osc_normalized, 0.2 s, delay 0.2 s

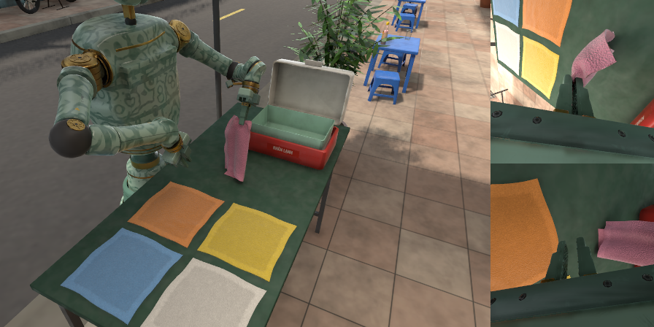R 311 -114 148, 0 48 -88, 0 88 48, 15. L 426 112 231, 4 -57 -82, -4 82 -57, 4. Base. Camera 912 -913 854, -34 74 -59, 90 43 2

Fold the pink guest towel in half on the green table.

[0.000, 0.000, 0.000, 0.000, 0.000, 0.000, 0.73, 0.045, 0.000, 0.150, 0.004, 0.001, 0.136, 0.95, 0.000, 0.000, 0.000]
